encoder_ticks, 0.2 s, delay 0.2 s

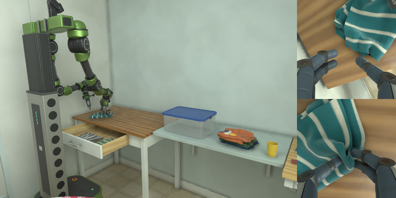R joints -28 25 51 40 -63 93, 549 93 821, 9 0 -100, 16 -99 1, 16, tips 0 -16 143, 12 17 145, -12 17 145. L joints 12 0 97 27 -109 48, 479 261 887, 26 8 -96, -52 -83 -21, 34, tips 0 26 146, 12 -25 147, -12 -25 147. Torso joints 745. Base. Camera -866 -1597 1400, 77 61 -20, 62 -79 -2
1729,2338,2624,2504,1328,3101,16,0,-16,143,12,17,145,-12,17,145,2187,2048,3154,2361,802,2590,34,0,26,146,12,-25,147,-12,-25,147,745,0,0,2048

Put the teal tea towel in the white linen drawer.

1729,2338,2624,2504,1328,3101,22,0,-17,144,12,17,145,-12,17,145,2187,2048,3154,2361,803,2589,34,0,27,146,12,-25,147,-12,-25,147,745,0,0,2048
